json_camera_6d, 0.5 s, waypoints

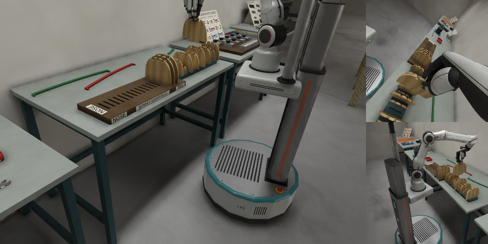R 76 -649 1555, -4 84 54, -56 43 -71, 3, tips 21 55 176, 34 79 178, 9 79 178, -14 60 80, -31 59 72. Base. Camera 1381, 6 -86 -51
{"arm": {"position": [0.076, -0.649, 1.555], "rotation": [0.828, 0.328, -0.456, -0.560, 0.425, -0.711], "gripper": 0.003, "thumb": [0.021, 0.055, 0.176], "index": [0.034, 0.079, 0.178], "middle": [0.009, 0.079, 0.178], "ring": [-0.014, 0.060, 0.080], "little": [-0.031, 0.059, 0.072]}, "base": [0.000, 0.000, 0.000]}

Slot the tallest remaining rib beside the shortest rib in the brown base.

{"arm": {"position": [-0.030, -0.577, 1.405], "rotation": [0.827, 0.337, -0.450, -0.561, 0.435, -0.705], "gripper": 0.000, "thumb": [0.023, 0.071, 0.171], "index": [0.032, 0.071, 0.175], "middle": [0.009, 0.072, 0.175], "ring": [-0.014, 0.061, 0.080], "little": [-0.031, 0.059, 0.072]}, "base": [0.000, 0.000, 0.000]}
